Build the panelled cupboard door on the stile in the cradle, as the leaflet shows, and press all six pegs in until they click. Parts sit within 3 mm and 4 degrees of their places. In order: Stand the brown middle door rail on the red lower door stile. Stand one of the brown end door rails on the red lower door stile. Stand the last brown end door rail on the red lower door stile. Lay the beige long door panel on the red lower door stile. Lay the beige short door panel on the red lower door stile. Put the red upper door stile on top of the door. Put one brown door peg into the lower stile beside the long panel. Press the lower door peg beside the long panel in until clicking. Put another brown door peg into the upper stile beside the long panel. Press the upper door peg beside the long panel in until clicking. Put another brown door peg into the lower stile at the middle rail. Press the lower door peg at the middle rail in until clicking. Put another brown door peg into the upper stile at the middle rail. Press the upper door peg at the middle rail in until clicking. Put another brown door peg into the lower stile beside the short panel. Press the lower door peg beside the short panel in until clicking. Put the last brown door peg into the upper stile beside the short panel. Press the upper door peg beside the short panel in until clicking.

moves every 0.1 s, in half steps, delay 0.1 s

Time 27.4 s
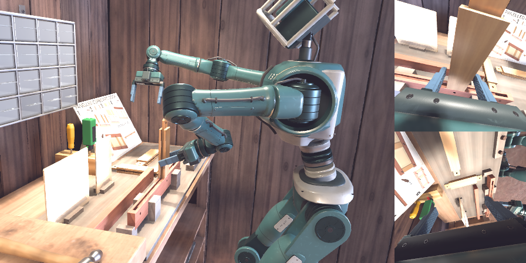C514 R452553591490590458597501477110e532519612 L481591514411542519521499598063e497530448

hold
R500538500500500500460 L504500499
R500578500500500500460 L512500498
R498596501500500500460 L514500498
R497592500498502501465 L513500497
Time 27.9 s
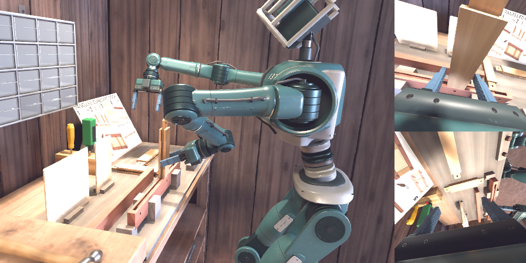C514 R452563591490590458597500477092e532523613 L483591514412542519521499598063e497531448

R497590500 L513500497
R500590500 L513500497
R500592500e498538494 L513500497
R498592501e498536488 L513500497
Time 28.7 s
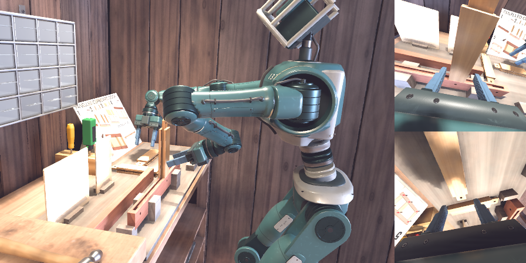C514 R451602591489590458597501476062e532542610 L488591513411542519521499598063e497532450

R498528501
R500512500
R500504500 L500498500
hold
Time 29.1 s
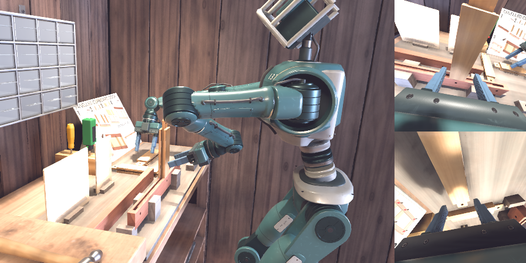C514 R451608591489590458597501476062e531545607 L489591513411542519521499598063e497532450

hold
hold
R500530500
R498558501501500502500
R499556498
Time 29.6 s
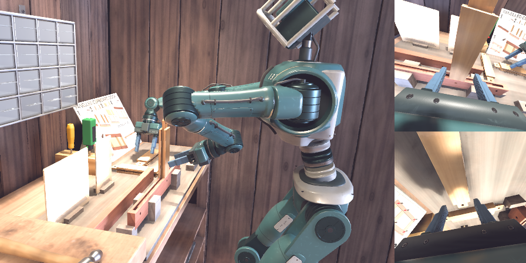C514 R451610592488590458597501476062e530546605 L489591513411542519521499598063e497532450

R498532501
R500516500 L500500500
R500508500
hold
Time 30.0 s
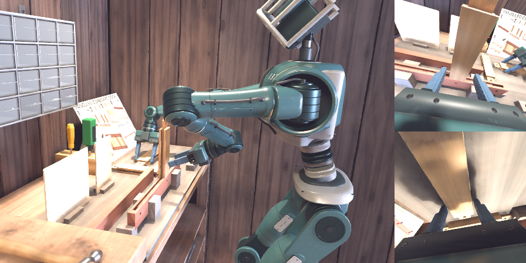C514 R451619592488590458597502476062e528550598 L489591513411542519521499598063e497532450

R500500500
hold
R500500500500498500460
R500500500500500500460
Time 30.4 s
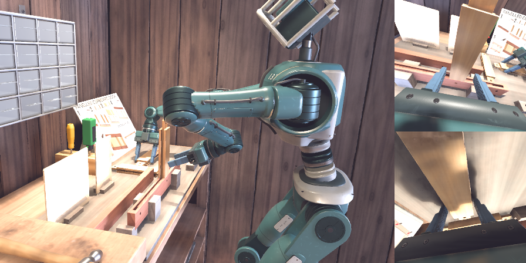C514 R451619591488590459597502476062e528550597 L489591513411542519521499598063e497532450

R499500498500500500460
R501502502500500500460
R500502500500500500490
R500502500500500500490
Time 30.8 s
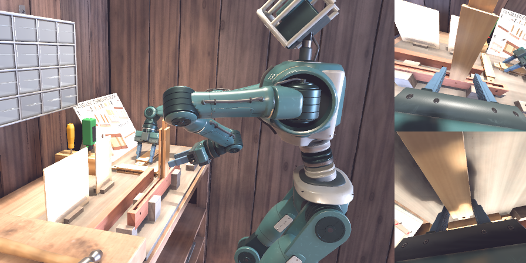C514 R451619591488590458597502476050e527550596 L489591513411542519521499598063e497532450

R500502500500500500490
hold
hold
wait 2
R500498500e499496498 L500496500
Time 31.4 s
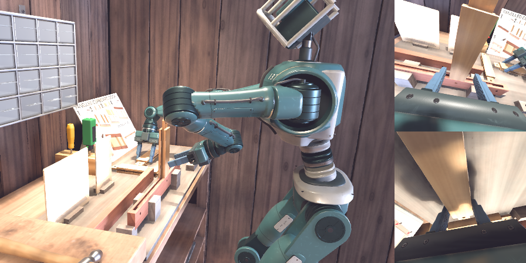C514 R451619591488590458597502476050e527550596 L489591513411542519521499598063e497532450

R500486500e499484498 L500484500e500484503
R500466500e500468503 L500468500e500468503
R500450500e505456512 L500454500e500456500
R501444502e508450522 L500446500e500450497
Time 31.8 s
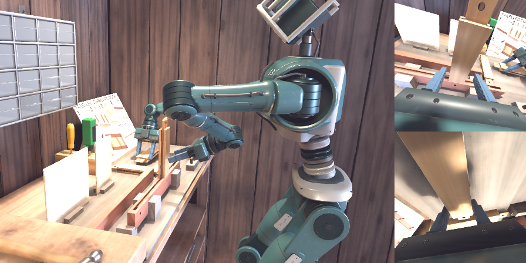C514 R450614591488590458597502476050e527546596 L489586513411542519521499598063e497528450

R501446502e506452519 L500448500e499452498
R500450500e502454506 L500452500e500454500
R499456498e499456496 L500456500e500456503
R500464500e496460493 L500462500e500462503
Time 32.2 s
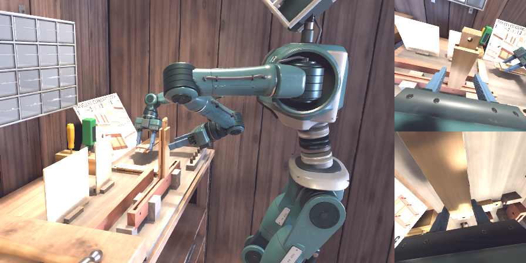C514 R451603591488590458597502476050e529536600 L489575513411542519521499598063e497518450

R500474500e492464475 L500476500e501470504
Re492482478 L500490500
hold
hold
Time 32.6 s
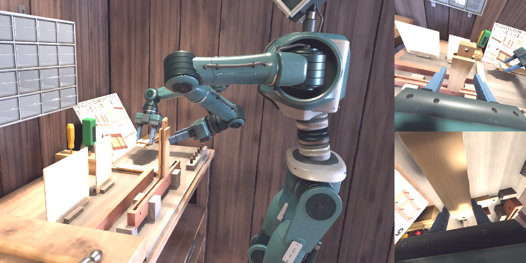C514 R451599591488590458597502476050e527529596 L489571513411542519521499598063e497511450

R498496501
hold
R500498500503498500500 L500498500502498499500
R502496496508494503500 L502494499503494495500
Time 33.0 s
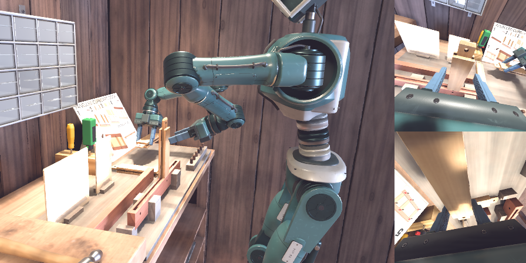C514 R451599591488590458597502476050e527529596 L489571513411542519521499598063e497512450

R512494490511492507500 L503488500505492490500
R521494487512490508500 L504486502507490489500
R523492483513488510500e529486559 L504484502508488488500
R523488475518484511500 L506480500510486484500
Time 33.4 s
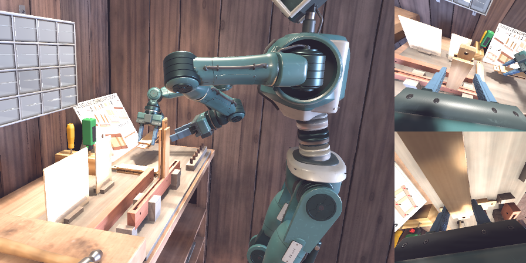C514 R453598589486593466598508483050e534530609 L490568513413548515514494599063e497511449

R528486471522480513500 L507474502512484480500
R532486470526478515500 L508472503513482478500
R531486471526478515500 L507472502513480478500
R529486470523480515500 L503472500513480478500
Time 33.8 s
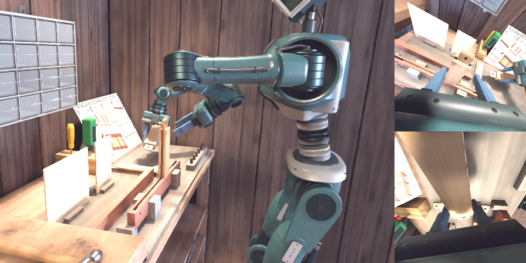C514 R459595584480596480598520499050e539525618 L491563514420559510500484599063e497510447

R529486470523480515500 L500472500513478478500
R531486468526478515500 L496472498512478480500
R530486467526478515500 L489472493510478481500
R528486468524478516500 L480470488510476481500
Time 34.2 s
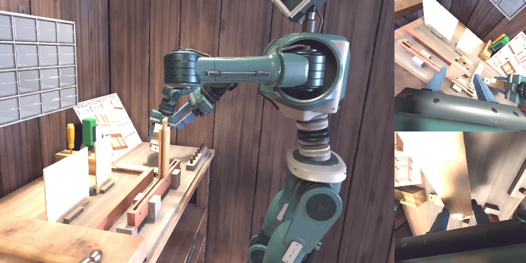C514 R466592577471596494594530519050e541520622 L491557513429570503481477595063e497510445

R528486468523478515500e493478498 L471470485509474482500e502466480
R528488468524480513500e489482493 L458470478505474485500e503456479
R527488467526480515500 L448472473504472486500e506470479
R527488464524478516500 L444480471505472485500e506488474
